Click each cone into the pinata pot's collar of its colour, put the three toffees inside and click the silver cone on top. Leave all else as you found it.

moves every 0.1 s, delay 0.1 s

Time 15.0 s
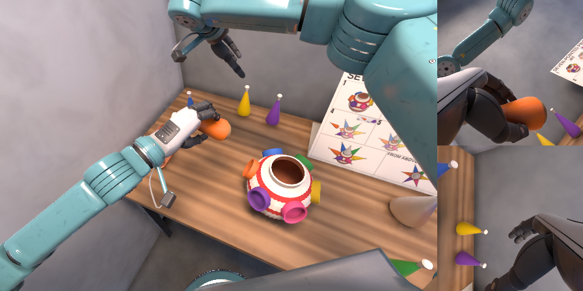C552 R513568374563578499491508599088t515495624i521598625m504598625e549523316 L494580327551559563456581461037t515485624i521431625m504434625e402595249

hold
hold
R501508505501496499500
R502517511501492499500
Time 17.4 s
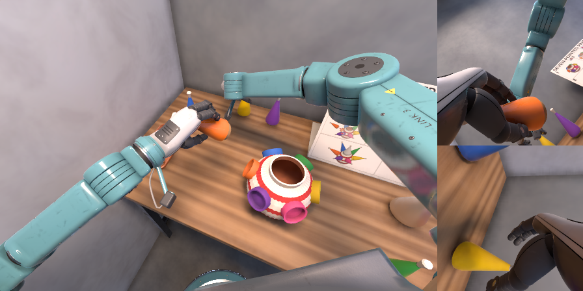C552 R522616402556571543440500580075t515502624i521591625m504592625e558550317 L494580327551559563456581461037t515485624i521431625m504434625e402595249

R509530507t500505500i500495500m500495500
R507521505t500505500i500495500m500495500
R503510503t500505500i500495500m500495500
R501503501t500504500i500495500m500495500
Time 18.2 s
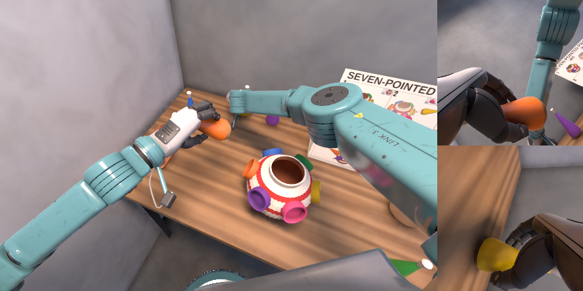C552 R526630405557571542440500580051t515513624i521579625m504579625e552560314 L494580328551558563456581461037t515485624i521431625m504434625e402595249

Rt500504500i500495500m500495500
Rt500504500i500498500m500495500
Rt500499500i500501500m500495500
Rm500495500
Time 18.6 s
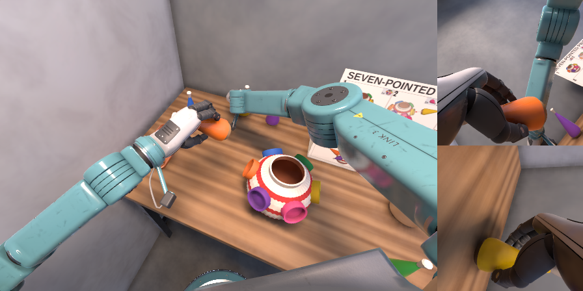C552 R526630405557571542440500580043t515516624i521575626m504573625e552560314 L494580328551558563456581461037t515485624i521431625m504434625e402595249

Rm500495500
Rt500505500i500497500m500499500
Rt501516498i500491499m500497499
Rt502526495i500485497m500494498 Lt500480496i499512496
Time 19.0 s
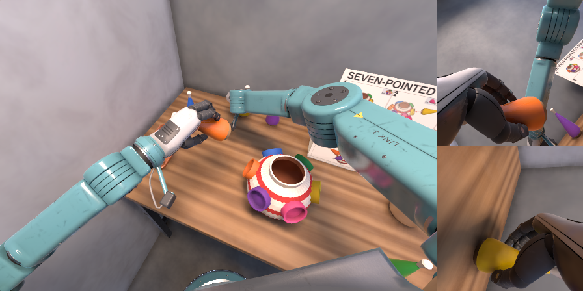C552 R526630405557571542440500580041t515516625i521574625m504570626e552560314 L494580328551558563456581461037t515485624i521431625m504434625e402595249

Rt502527493i500484496m500491496
Rt502527493i499481495m500489496
R500499500
R500491500 L501500500499499500500
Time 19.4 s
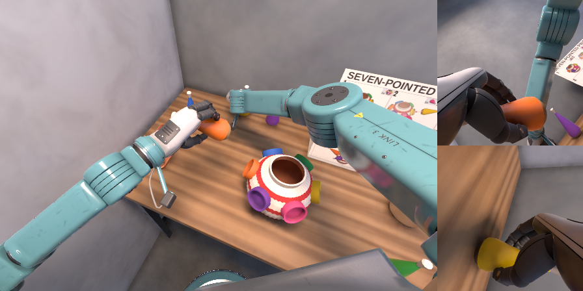C552 R526630405557571542440500580037t515519624i521573625m504569625e552560314 L494580328551558563456581461037t514485624i520431625m504434625e402595249

R501481500 L502501500497497500500
R504469497499503500500 L503501500495496500500
R508460493497507500500 L503501500495495501500
R513458489495512501500 L504501500494494501500
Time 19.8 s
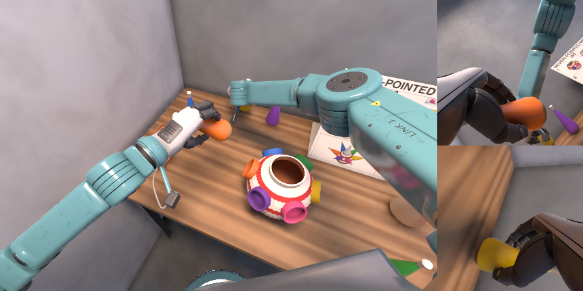C552 R527620404558571540443500582037t515519624i521573625m504569625e556554316 L495580328548562562457579455037t514485624i520431625m504434625e405596250

R518461486493516501500 L504502499493493500500t502480497m501506498
R521463484491518501500 L505502499493493500500
R522464483491518501500 L505502500493493500500
R522465483491518502500 L505502500493493500500
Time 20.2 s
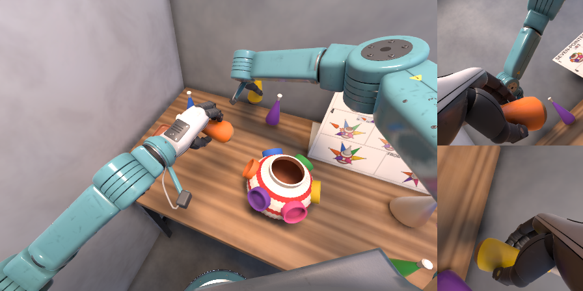C552 R535604397563575519462508592037t515519624i521573625m504568625e563542318 L497581327542568560462573444037t514485624i520431625m505434625e412600250

R522465484491518502500 L504502500493493500500
R522464484491518502500 L504502500493494499500
R523464483491518503500 L504502501493494499500
R523464483491518503500 L504502501493494499500
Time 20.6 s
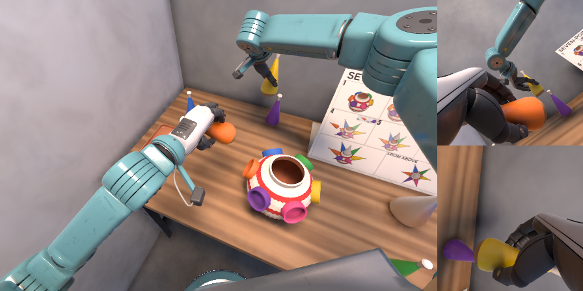C552 R544589389562578494486519597037t515519624i521573625m504568625e568533318 L498583327537574557469567433037t514485624i520431625m505434625e419602251

R524464483492518503500 L505502500493494499500
R523464483492517504500 L504502500494494499500
R522466484492516504500 L503501500495495499500
R519472486493514503500 L503501500495497499500e506498506
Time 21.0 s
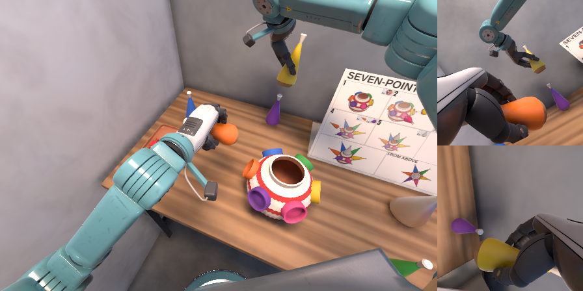C552 R554574381553580471508530595037t515519624i521573625m504568625e572526316 L500584327533578553476561424037t514485624i520431625m505434625e427604252

R514479489495511502500 L502501500496497500500t503480497
R508488494497506501500 Le500498505
R503496498
hold
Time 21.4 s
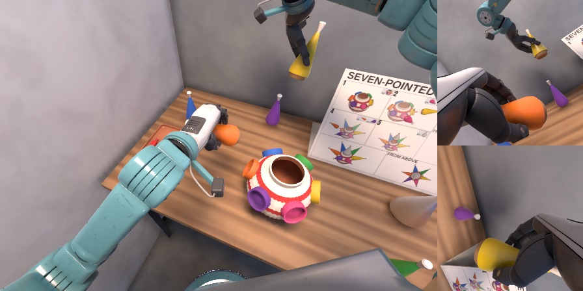C552 R559566377546579459519536591037t515519624i521573625m504568625e574521315 L501584327532581550479558421037t515485624i520431625m505434625e429603254

hold
B500502496
B501510484
B502521468
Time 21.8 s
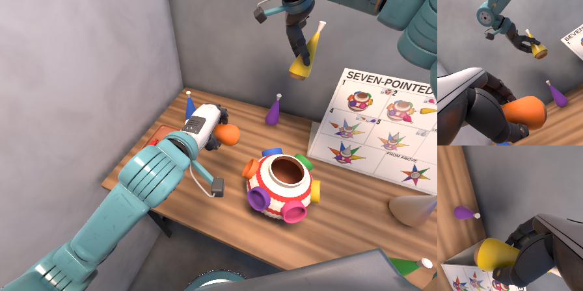C552 R558566377546579459519536591037t515519624i521573625m504568625e573521316 L501584327532581550479558421037t515485624i520431625m505434625e429603254

R498499500 L498500500500500499500 B503532453
B504539442
B505544435
B505544433
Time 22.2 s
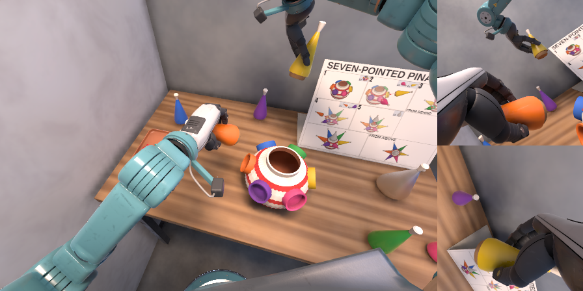C552 R558566377546579459519536591037t515519624i521573625m504568625e573521318 L501584327532580550479558421037t515485624i520431625m505434625e430603253

B505542436
B505537444
B504529456
B502519471
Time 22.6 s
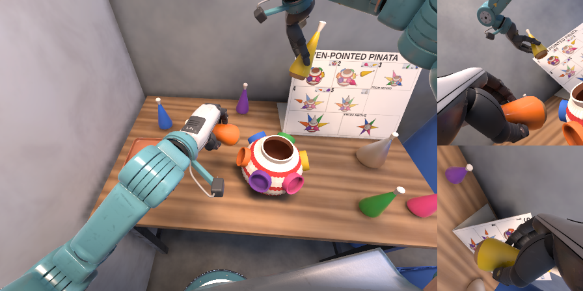C552 R559566377546579459519536591037t515519624i521573625m504568625e574521317 L501584327532580550479558421037t515485624i520431625m505434625e430603254

B500508487
hold
hold
Rt501527493
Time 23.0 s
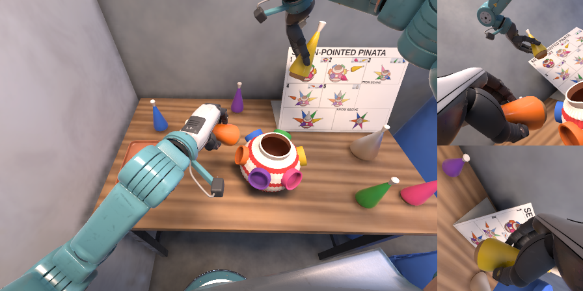C552 R558566377546579459519536591037t515519624i521573625m504568625e573521315 L501584327532580550479558421037t515485624i520431625m505434625e428603255

hold
hold
hold
hold
hold
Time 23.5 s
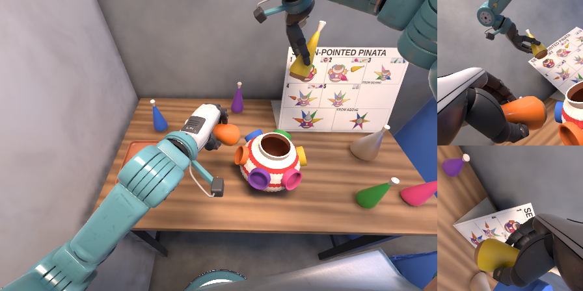C552 R558566377546579459519536591036t514519624i521573625m504568625e573521315 L501584327532580550479558421037t515485624i520431625m505434625e429603254

R504505494498504502500 L499502501497499499500e498498503
R508510488496509504500 L498504502495498498500e496496506
R512515483494512506500 L497507503492498498500e494494509
R514518480493514507500 L497508503490498497500e496494508
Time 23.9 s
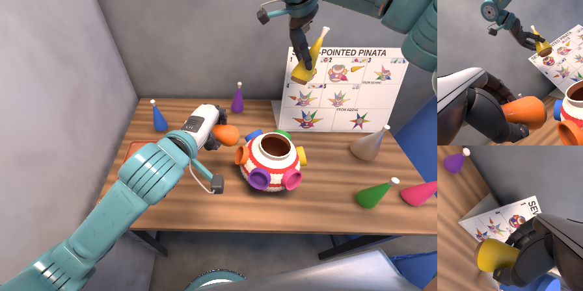C552 R560569373539579453525540588036t514519624i521573625m504568625e575522315 L500585328533582547481554418037t515485624i520431625m505434625e428602256

R515519478492516508500 L496508503489497496500e495493509
R515519477492516509500 L496509504489497496500e493492510
R516520476492515509500 L495511504489497496500e494494508
R516520476493515510500 L495510504488498496500t500480496i500512497m500506498e493493507
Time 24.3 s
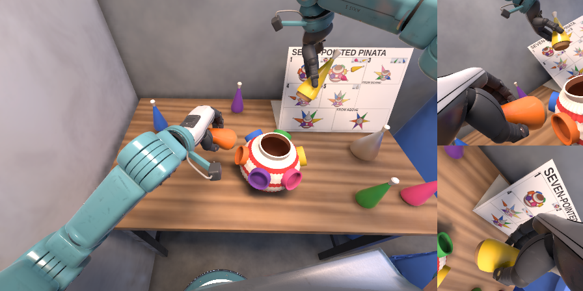C552 R566577363518576438538553576036t514519624i521573625m504568625e584527313 L498589329536587534487541410037t515485624i520431625m505434625e425599259

R516520476493516510500 L495510504488498495500e490492508
R516520476493515510500 L495510505489498495500e492494505
R516521475494515511500 L494512505489498494500e496499501
R517521474495515511500 L494511504489499494500
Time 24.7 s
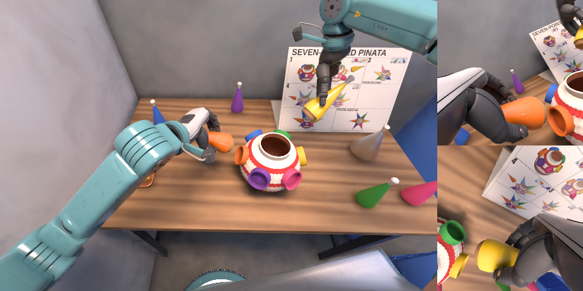C552 R571586353492570429544566560036t514519624i521573625m504568625e597533308 L497594330541589520493526404037t514485624i521431625m504434625e422597262

R517521474495515512500 L495511503489499494500
R517521474495514512500 L495511504489499493500t502480497
R517522473495514512500 L495512504489499493500
R516522473496514512500 L496513504490500493500
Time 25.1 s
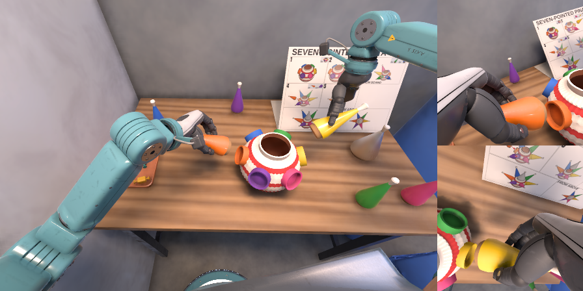C552 R577594341465561429543578546036t514519624i521572625m504568625e610538298 L495599331550586507496510401037t514485624i521431625m504434625e422597262

R513524473497514513500 L503515503492500494500e496498500
R508525475498513512500 L509517502495500496500e496496503
R498523484498508508500 L512514502497500498500e501499502
R488519493499504504500 L511510501e506502501
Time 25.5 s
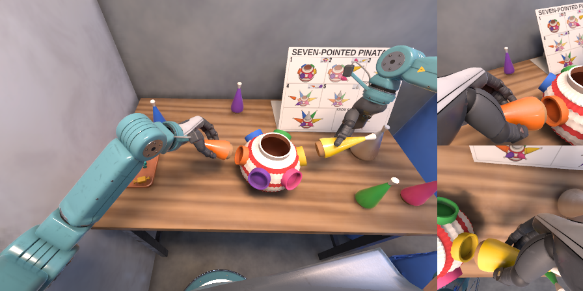C552 R581604331442550436537586534036t514519624i521573625m504568625e621542286 L497605332556583498496500400037t514485624i521431625m504434625e420596262

R488511498 L507505500e505502500
hold
Lt503480497
hold
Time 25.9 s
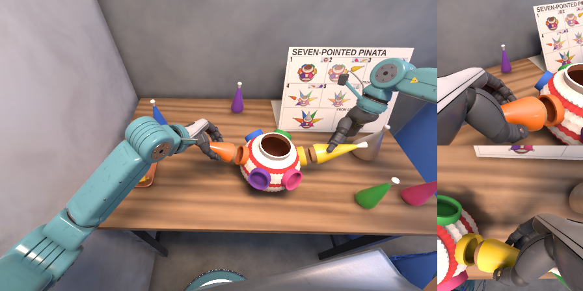C552 R577608330440549437536587533037t514519624i521573625m504569625e621544285 L499607332557582497496499400038t514485624i521431625m504434625e422597262

Rt503527493m501490497
R498501501 L502501500501499499500
R497501501 L504502500
R496502501 L506503500
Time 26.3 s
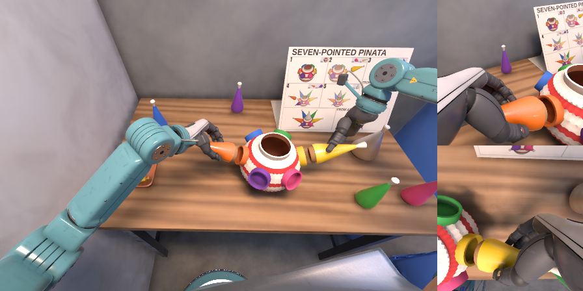C552 R577608330440549437536587533037t514519624i521573625m504569625e621544285 L500607332557582498497500400038t515485625i521431625m504434625e422597262

R495502501 L505502500500498500500
R495503500 L505502500
R495502500 L505502500
R495502500 L505502500
